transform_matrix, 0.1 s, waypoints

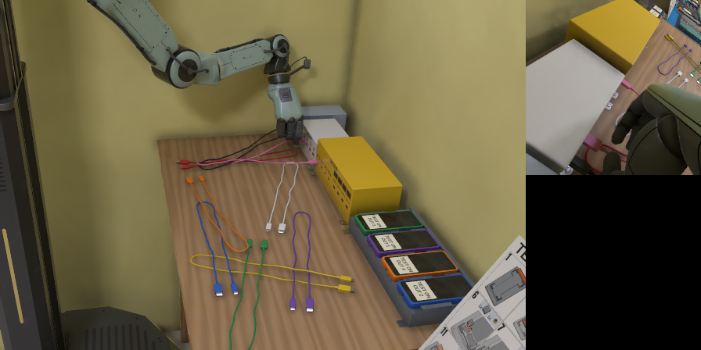R 632 213 54, 8 18 -98, 5 -98 -18, 4, tips 22 39 129, 24 73 131, 8 52 90, -13 48 80. Base. Camera 158 -1333 830, 22 84 -49, 97 -22 5
matrix: 0.996 0.049 0.079 0.632 0.033 -0.983 0.182 0.213 0.087 -0.179 -0.980 0.054; gripper: 0.004; thumb: 0.022 0.039 0.129; index: 0.024 0.073 0.131; middle: 0.008 0.052 0.090; ring: -0.013 0.048 0.080
base: 0.000 0.000 0.000

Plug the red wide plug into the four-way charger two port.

matrix: 0.987 0.114 0.110 0.615 0.087 -0.971 0.224 0.210 0.133 -0.212 -0.968 0.070; gripper: 0.005; thumb: 0.023 0.039 0.129; middle: 0.008 0.053 0.089; ring: -0.013 0.049 0.079
